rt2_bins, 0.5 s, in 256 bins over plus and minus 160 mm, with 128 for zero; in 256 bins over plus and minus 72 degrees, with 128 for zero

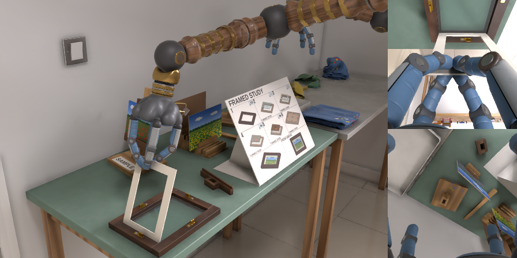R 717 -195 1131, 0 0 -100, 0 100 0, 195, tips 0 -110 179, 109 0 179, 0 109 179, -109 0 179. L 540 734 967, -3 34 -94, -64 -73 -24, 6, tips 0 13 178, 12 1 178, -1 -13 178, -13 -1 179. Base. Camera -210 1306 1433, 66 -65 -37, -70 -71 0

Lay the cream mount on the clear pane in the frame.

0 128 128 128 128 128 128 0 128 128 128 128 128 128 128 128 128 128 128 128 130 100 112 127 128 128 215 128 141 129 141 128 129 128 115 129 115 128 128 128 128 128
